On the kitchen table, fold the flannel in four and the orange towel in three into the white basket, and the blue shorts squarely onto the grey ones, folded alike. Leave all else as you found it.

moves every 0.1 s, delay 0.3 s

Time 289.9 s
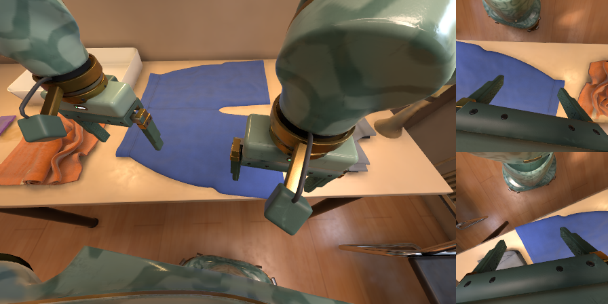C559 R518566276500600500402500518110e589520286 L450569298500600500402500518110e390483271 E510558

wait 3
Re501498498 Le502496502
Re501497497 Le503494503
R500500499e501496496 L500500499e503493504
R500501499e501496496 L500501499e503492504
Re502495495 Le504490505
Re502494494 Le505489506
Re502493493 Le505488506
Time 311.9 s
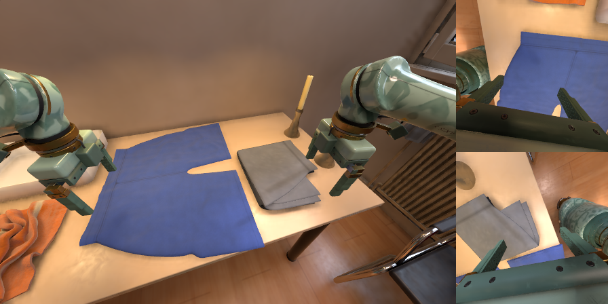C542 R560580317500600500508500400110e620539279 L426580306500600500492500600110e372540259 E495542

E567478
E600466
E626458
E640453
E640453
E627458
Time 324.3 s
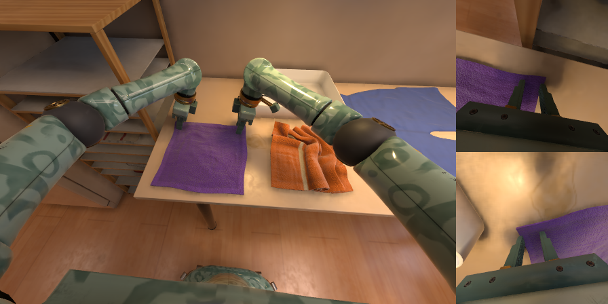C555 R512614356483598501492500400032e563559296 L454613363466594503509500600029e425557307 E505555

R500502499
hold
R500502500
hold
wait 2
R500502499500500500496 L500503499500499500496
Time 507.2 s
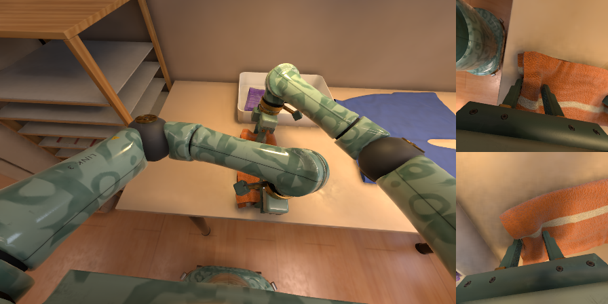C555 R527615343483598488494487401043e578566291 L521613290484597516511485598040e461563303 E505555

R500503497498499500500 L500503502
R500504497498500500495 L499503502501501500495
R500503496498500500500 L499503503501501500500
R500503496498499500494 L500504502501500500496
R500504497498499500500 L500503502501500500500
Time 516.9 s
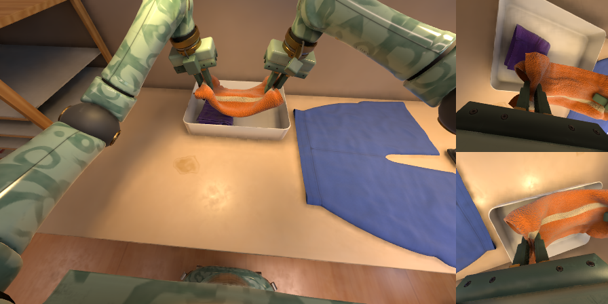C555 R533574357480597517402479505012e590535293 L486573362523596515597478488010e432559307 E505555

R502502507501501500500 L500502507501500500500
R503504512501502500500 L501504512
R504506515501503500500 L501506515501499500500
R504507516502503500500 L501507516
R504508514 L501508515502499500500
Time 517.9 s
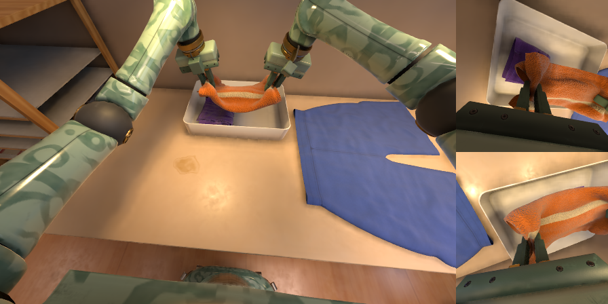C555 R535580367481596521403479508012e585538295 L487578372523596517597479490010e439558308 E505555

R502513507 L500512507501500502500
R502515507501501498500 L499513506501500502500
R502516506 L499514506501500502500
R502516505500501498500 L499515505501500502500
R502516505500501497500 L499515504501500502500
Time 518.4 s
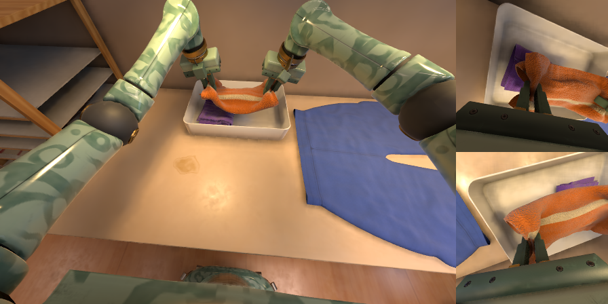C555 R536587372483596523402480509012e581541296 L488584377521596519598481490010e442558308 E505555

R501517504 L499516503501500502500
R501517502501501498500 L499516502501500502500
R502517501501501497500 L499515501501500502500
R501516500500501496500 L499514500501500503500
R500516500500501496500 L499515500501500504500
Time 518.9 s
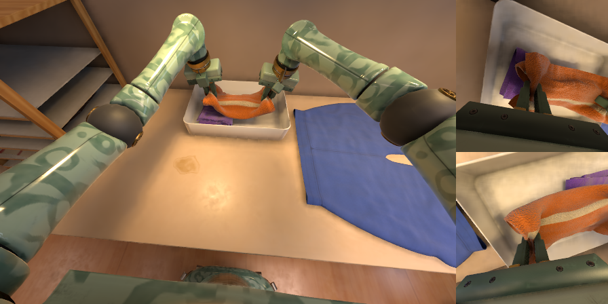C555 R536596374485596523402483509012e577545297 L488593380518596520598483490010e444559307 E505555

R500516500500500496500 L500516499501500504500
R499517500500500496500 L501516499500500504500
R498516500500500496500 L502515499500500504500
R497512500500501496500 L503512499501500503500
R497508499 L503509499501500503500
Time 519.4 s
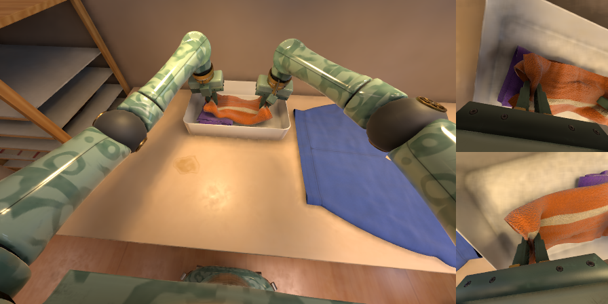C555 R536605375491597523401488509012e574549297 L488602380513597521599488490010e445562306 E505555

R498504499500500498500 L502505499
L501503499
R500500500
hold
R500500500500500499508 L500502499499499500510
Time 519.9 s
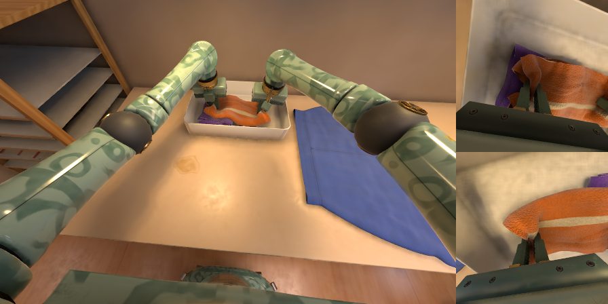C555 R535610375495597523401492510012e569551297 L489606381509597522599493490010e448562306 E505555

R502500499500500498500 L499502499499499501500
R504499499500500499510 L497501499500500501500
R505498499500500499507 L496500499500500502500
R504499499500500498507 L495500500500500502511
R505499500 L494500500500500502500
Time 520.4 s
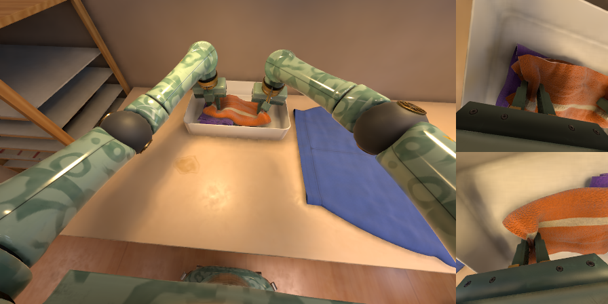C555 R536611375496597523401494509023e569551297 L489606380508597522599494491020e448562306 E505555

R505499500499500498510 L494500500500500502510
R505499499 L494500500
R504499499500500498510 L495499500500500501511
R505499499 L494499499500500502500
R505499499500500498510 L495499499500500502510
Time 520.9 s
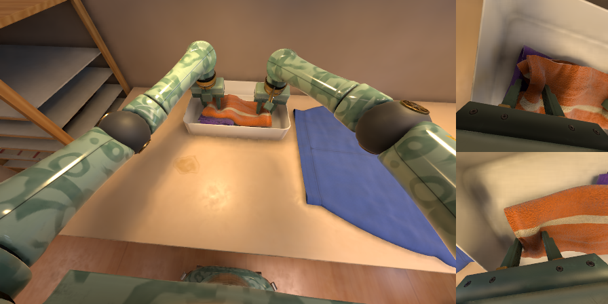C555 R538610375499597522400497509040e570551297 L486606381505597522600497491042e447562306 E505555

R505499499 L494499500500500502500
R503499499500500499500 L495499500
R502499499500500499500
L499500499500500501500
R500499500
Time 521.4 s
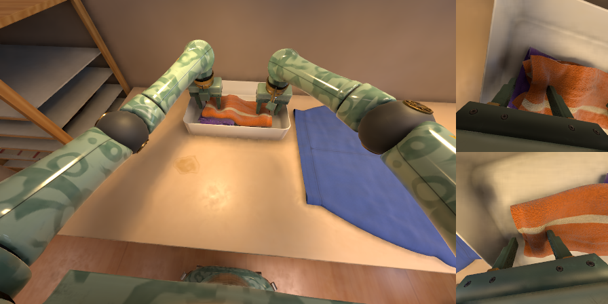C555 R541610375502597522400499509060e571550297 L483605381503597522600499491063e446562306 E505555

hold
R500498500 L500499499
R500494499 L500495499
R500488498 L499490499
R500481497 L499483498
R499477496 L500479496
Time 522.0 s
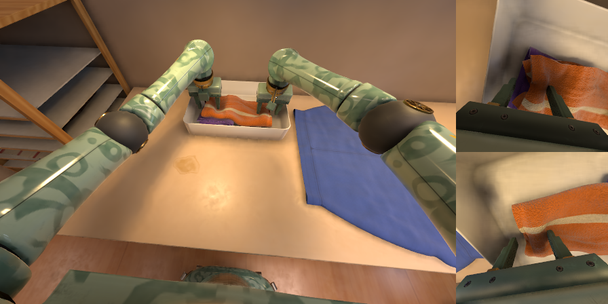C555 R541610375502597522400500509060e571550297 L483605381502597522600500491063e446562306 E505555

R500475495e508485501 L500477496
R500475495 L500478495
R500475494 L499478494
R501475492 L498479493
R502475491 L497479493
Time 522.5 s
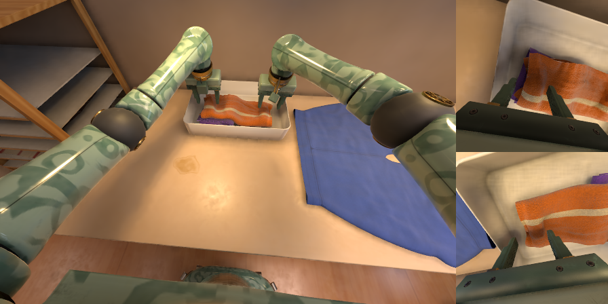C555 R541600373502597522400500509060e575545297 L483597380502597522600500491063e445560307 E505555

R502477491 L497480492
R501481492 L498484493
R501486494 L498489494
R501493497 L498494497
L499498499
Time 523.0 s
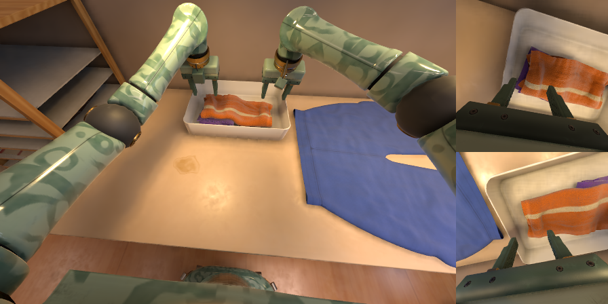C555 R542587370502597523400500509060e580539297 L482586376502597523600500491063e442559307 E505555

hold
R500499499
R500499499500500500494 L500499499500500500494
R499501500 L501500500
R497503502 L502502500
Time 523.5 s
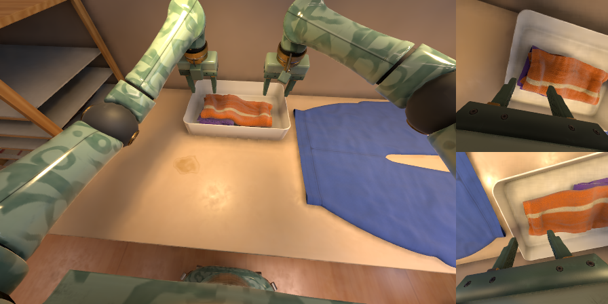C555 R542584368502597522400500510060e581537296 L481583375502597522600500491063e441559307 E505555

R497504502500500500490 L503503501500500500489
R497504502 L502504501
R498504501 L502503501
R498504501 L502503500
R498504502 L502503501
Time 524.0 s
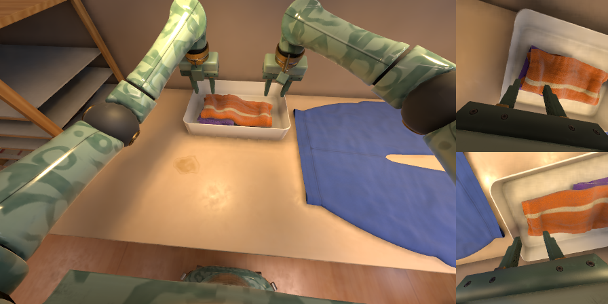C555 R541585369502597522400500510044e580538297 L482584375502598522600500491046e442558307 E505555

R498504502 L502503501
R497504502500500500489 L502503501500500500488
R498504501 L502503500
R498505501 L502503500
R498505501 L502503501
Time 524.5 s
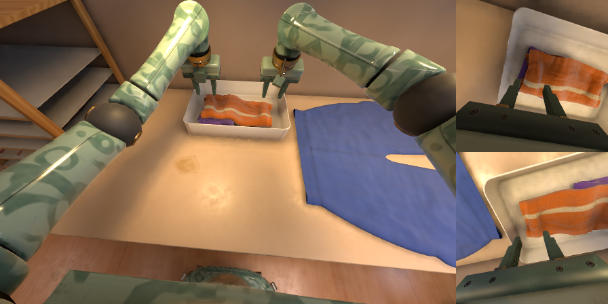C555 R540588370502597522400500509044e578539297 L483586376502598522600500491046e443559307 E505555

R498504502 L502503501
R498504502 L501503501
R498504501500500500489 L501503500500500500489
R499504501 L502503500
R499504501 L502504501
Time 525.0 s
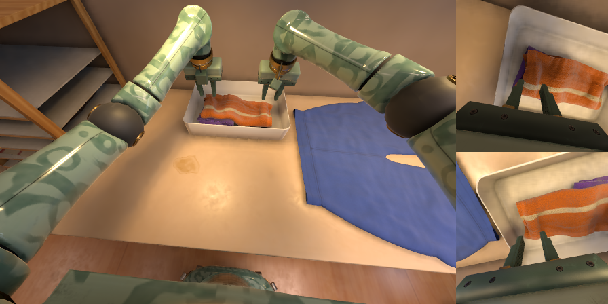C555 R539591371502598522400500509033e575540298 L484588377502598522600500491034e445559307 E505555

R498505501 L501504501
R498505501 L501503500
R499505501 L501503500
R500504501501500500492 L501504501501500500491
R500504501 L501504501
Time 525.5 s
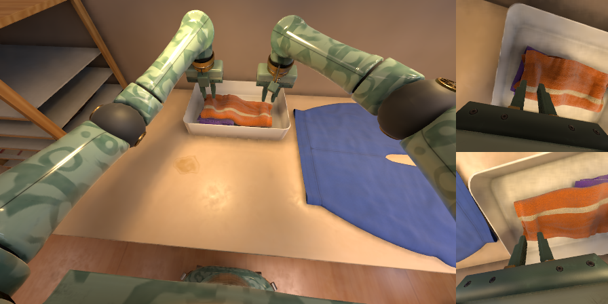C555 R538593372502598522400500509022e574542298 L485590378502598522600500491023e445559307 E505555

R500505501 L500504500
R499505501 L500503500
R500505501 L500503501
R500505501 L501504501
R499505500500500500497 L501504500500500500497
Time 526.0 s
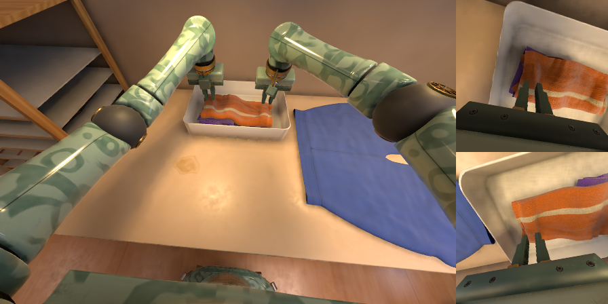C555 R538596373502597522400500509014e573543298 L485593378502597522600500491014e446560307 E505555

R499504500 L500504500
R500504500 L499503501
R501505501 L500504501
R501505501 L500504500
R500505501 L500504500
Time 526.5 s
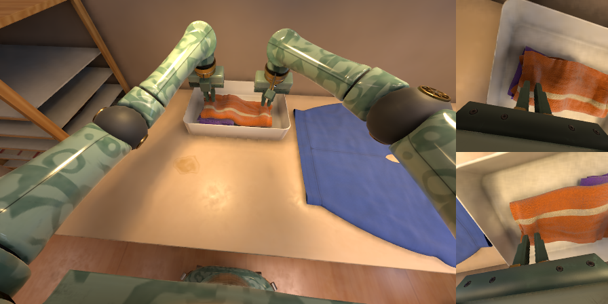C555 R537599374502597522400500509011e571545298 L485595379502597522600500491011e446560307 E505555

R499505500 L499503500
R500505500500500500503 L500504500
R500505500 L500504500
R500505500500500500496 L500504500
R500504499 L500504500500500500497
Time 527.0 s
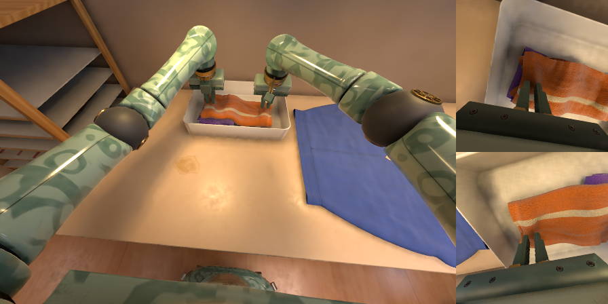C555 R537602374502597522400500509011e570546298 L485598379502597522600500491011e447560307 E505555

R500504500 L500505499
R501505500 L499504499
R502505499 L498504500500500500505
R503504499 L498504500
R502504499 L498505499500500500497
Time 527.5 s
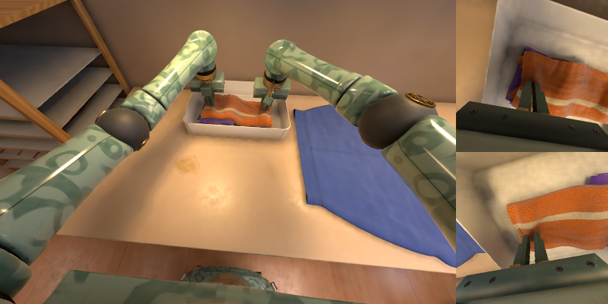C555 R538605375502597522400500509010e569548298 L485600380502597522600500491006e447561306 E505555

R502505499 L497505499500500500495
R502505499 L497505500500500499504
R503504500 L497504500
R504504500 L497504499500500500500
R504504499 L497505499
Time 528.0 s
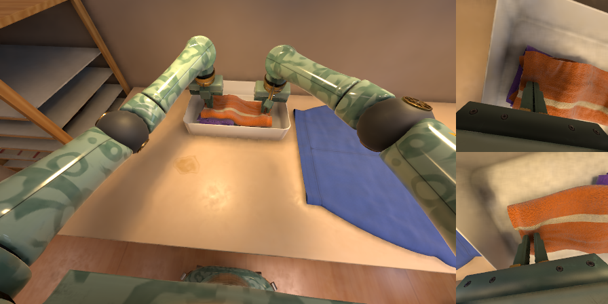C555 R539608374502597522400500509010e570549298 L484603380502598522600500491001e446562306 E505555

R502503499
L498502500
hold
hold
L499501500500500501497
